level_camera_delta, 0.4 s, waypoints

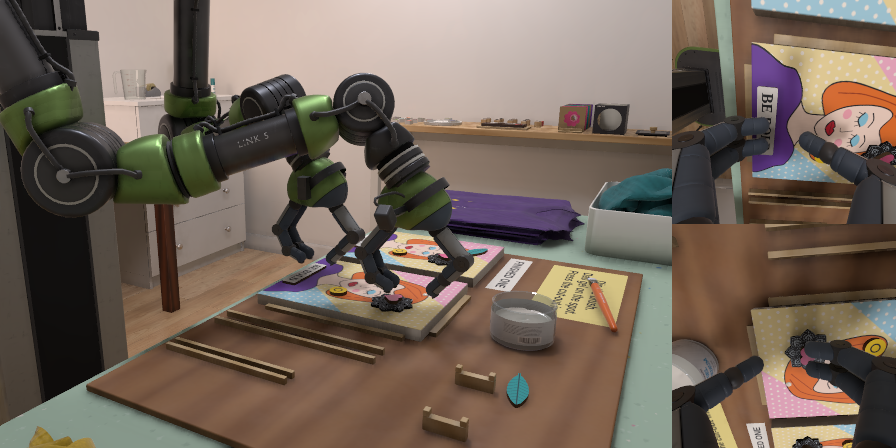R 95 274 700, 0 100 0, -88 0 47, 40, tips 0 -29 129, 12 28 130, -12 29 131. L -26 274 825, 0 100 0, 87 0 -49, 29, tips 0 23 129, 12 -22 131, -12 -23 131. Base. Camera 1101, 0 25 97, 100 0 0

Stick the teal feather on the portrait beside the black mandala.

R523470460500514500501t500501499i500500500m500499499 L506422532500500500499t500500500i500500499m500500499 B500500500
